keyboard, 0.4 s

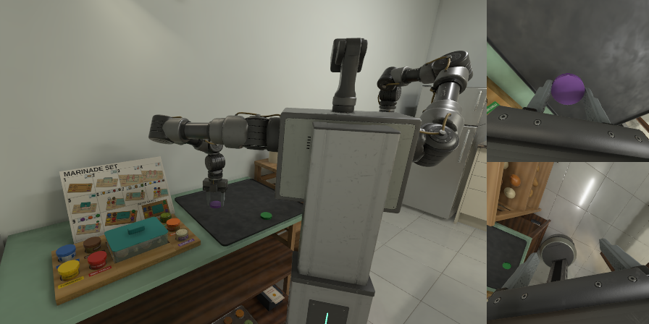R 684 223 1175, 0 100 0, 98 0 -22, 110. L -119 543 1059, 1 100 0, 99 -1 -14, 55. Base. Camera 1402, 1 30 95, 100 -3 0

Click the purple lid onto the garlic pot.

L> a46 r3 s80 x11
